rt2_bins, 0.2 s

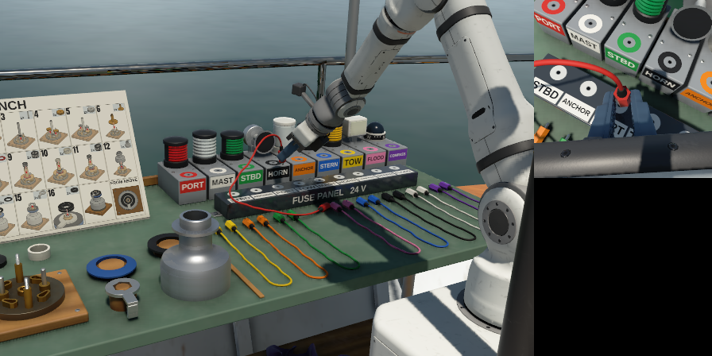R 716 35 978, 64 26 -72, 51 -85 15, 16. Camera -517 771 1429, 82 -46 -34, -48 -88 3

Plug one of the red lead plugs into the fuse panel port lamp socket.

0 133 129 122 148 133 115 255
